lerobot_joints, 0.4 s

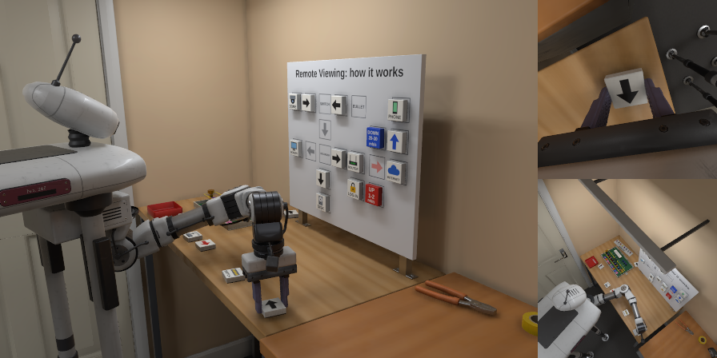R joints 30 105 76 95 74 102 -11, 335 -500 22, 2 -2 -100, -89 46 -2, 49. Torso joints 433. Base. Camera -317 -1136 523, 70 68 -23, 69 -72 -3
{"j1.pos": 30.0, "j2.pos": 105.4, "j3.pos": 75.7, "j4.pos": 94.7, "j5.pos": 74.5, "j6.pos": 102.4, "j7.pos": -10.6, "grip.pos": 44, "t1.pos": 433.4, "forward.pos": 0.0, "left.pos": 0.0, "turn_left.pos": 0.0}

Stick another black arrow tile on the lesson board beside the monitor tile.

{"j1.pos": 21.7, "j2.pos": 113.1, "j3.pos": 72.2, "j4.pos": 102.2, "j5.pos": 78.5, "j6.pos": 105.2, "j7.pos": -10.6, "grip.pos": 37, "t1.pos": 433.5, "forward.pos": -0.2, "left.pos": 0.1, "turn_left.pos": 0.0}
